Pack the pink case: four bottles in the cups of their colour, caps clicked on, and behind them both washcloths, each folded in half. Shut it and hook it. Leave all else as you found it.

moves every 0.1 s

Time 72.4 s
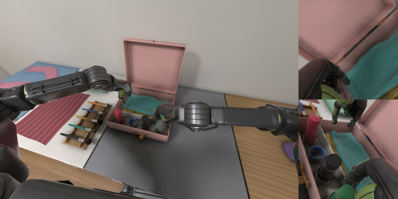C549 R516613312487599497462498593021t515529624i524565625m506565625r490543556l478542551e608566278 L476607350500600500456500410027t515482624i515424626m506456574r490460566l479461559e393562301 E511549

hold
hold
hold
hold
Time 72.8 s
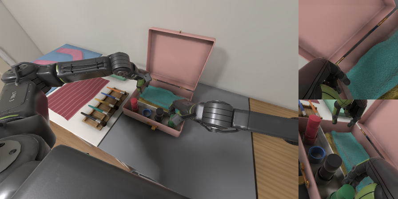C552 R527612310487599499475498597021t515529624i524565625m506565625r490543556l478542551e614565264 L492606352499600500444500417027t515482624i515424626m506456574r490460566l479461559e404561315 E519552

hold
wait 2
R501503499t501511497i499494498m500495498 L502485501t500510500i500490499
Rt500501500i500499500m500499500 L505469504t500517500i500484499
R501502499t500498500i500502500m500502500 L509454507501498499500i500485500
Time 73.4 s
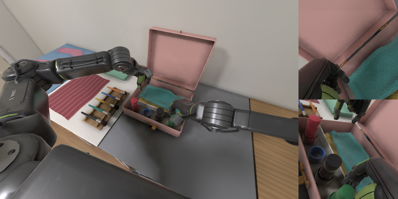C552 R528612310487599499476498597023t515528624i524565625m506565625r490543556l478542551e614565263 L494599353500600500444500417038t515489624i515416625m506456574r490460566l479461559e405559317 E519552

R501500498t500497500i500504500m500504500 L512445511502497499500
R501490498t500492500i500510500m500510500r500499502l500499501 L515440514502497499500e522474515
R501479498t500487500i500513500m500513500r500497503l501498503 L518440516502498499500
R503474498501501500500t500490500i500509500m500510500r500498506l501498506 L521442519502497499500
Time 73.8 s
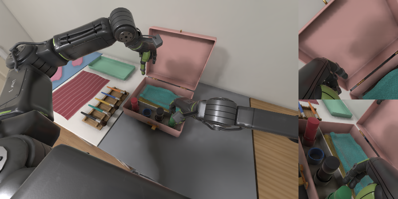C552 R528607309487599499476498597039t515520624i524575625m506574625r490542558l478541552e614562263 L500574359502600503447503415052t515499624i515407626m506456574r490460566l479461559e414548322 E519552

R508474498500502499500m500505500r500500504l500499504 L523444522502497499500
R521476497500505498500m500501500r500500503 L526447525503497499500
R534478496500509496500r500500502l500500502 L530451528503497499500
R544481494499512495500r500500502 L534455531503497499500e547472506
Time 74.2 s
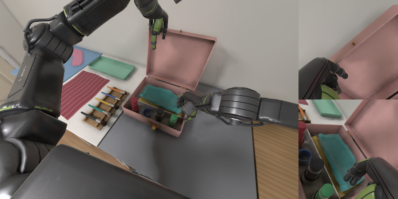C552 R535598309489599500482498598049t515515624i524579625m506579625r490541562l478540556e618554258 L510553369503600505451506413052t515499624i515407626m506456574r490460566l479461559e432537327 E519552

R549484494499514495500r500500502 L536462534503496499500e550473502
R548488494500513495500r500500502l501500502 L536479536503497499500e551482500
R544493494499511495500r500500502 L534497535502498499500
R534498496499508496500 L524511526502498499500
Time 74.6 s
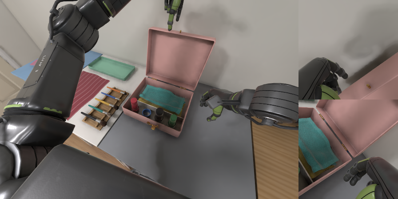C552 R558592306498600500503500600050t515514624i524579625m506579625r490541565l479540559e625550245 L527541386504600507455508411052t515499624i515407626m506456574r490460566l479461559e454529328 E519552

R522502498500505497500r500499501l500499501 L513519515502498499500
R509503499 L503515507
R501500499 L499505501
hold
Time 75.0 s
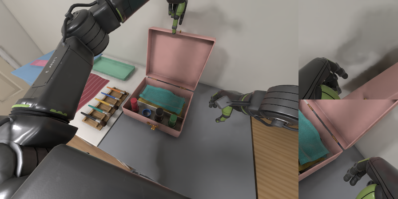C552 R564593305500600500508500600050t515514624i524579625m506579625r490540566l478539560e627550240 L531547390504600509456510410052t515499624i515407626m506456574r490460566l479461559e457532328 E519552

hold
hold
hold
R498499500 L498500500
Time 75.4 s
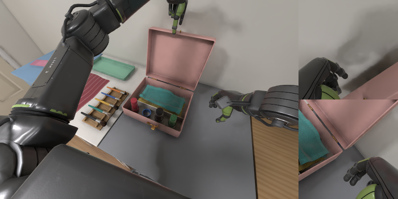C552 R564593306500600500508500600050t515514624i524579625m506579625r490540566l478539560e627550240 L531547390504600509456510411052t515499624i515407626m506456574r490460566l479461559e457532328 E519552

L497500500
R498499500
hold
L499499499
hold
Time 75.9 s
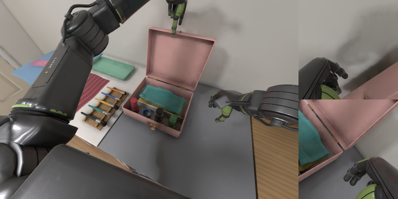C552 R564593306500600500508500600050t515514624i524579625m506579625r490540566l478539560e627550240 L531547390504600509456510411052t515499624i515407626m506456574r490460566l479461559e457532328 E519552

L498505498
L495516494
L493522490
L491520486
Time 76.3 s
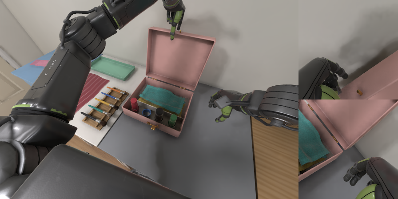C552 R564593306500600500508500600050t515514624i524579625m506579625r490540566l478539560e627550240 L529553388504599509457510411052t515499624i515407626m506456574r490460566l479461559e452536329 E519552

L489510481499500500500
L487498475498500501500
L485491470497500502500e482494498
L485490469497501502500i501502500e484493498
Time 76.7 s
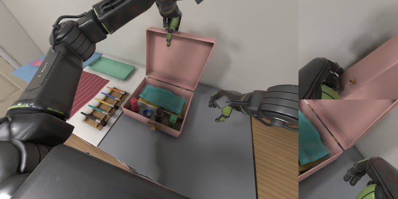C552 R564593306500600500508500600050t515514624i524579625m506579625r490540566l478539560e627550240 L524554378503600507457508410053t515499624i515406625m506456574r490460566l479461559e444537329 E519552

L486491472497501501500i501503500e485495498
L487493475497500501500
L489495478497500501500
L490496480497500501500i500502500
